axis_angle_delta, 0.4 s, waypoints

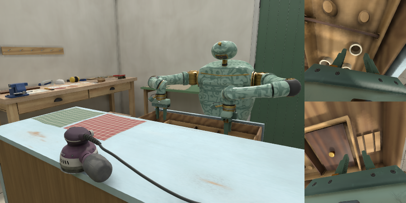R 565 -267 97, 0 1 -100, 0 -100 -1, 41. L 519 132 66, 0 0 -100, -100 0 0, 53. Base. Camera 1622 386 486, -81 -55 -22, -56 83 -2

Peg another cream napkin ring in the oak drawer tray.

right position: 0.0 0.0 0.0
left position: -0.2 0.1 -4.4; rotation: 0.55 0.84 -0.05 0.4
base: 0.0 0.0 0.0
